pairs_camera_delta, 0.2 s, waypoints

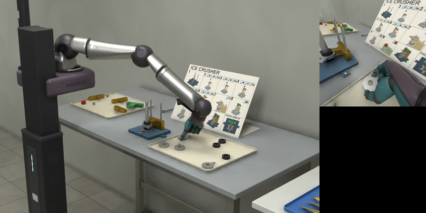R 111 134 2240, -43 81 40, 29 -29 91, 27, tips 16 16 124, 15 72 125, 6 44 69, -10 40 61, -21 40 55. Base. Camera 813, 0 -95 -30

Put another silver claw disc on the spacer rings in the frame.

position x=-1 y=+1 z=+1 rotation rx=+0.3 ry=+0.0 rz=+0.0 grip=-15 thumb thumb_x=-1 thumb_y=+17 thumb_z=-3 index index_x=+2 index_y=-16 index_z=-4 middle middle_x=+0 middle_y=+0 middle_z=-3 ring ring_x=+0 ring_y=+0 ring_z=-3 little little_x=+0 little_y=+0 little_z=-2 | base forward=+0 left=+0 turn_left=+0.0
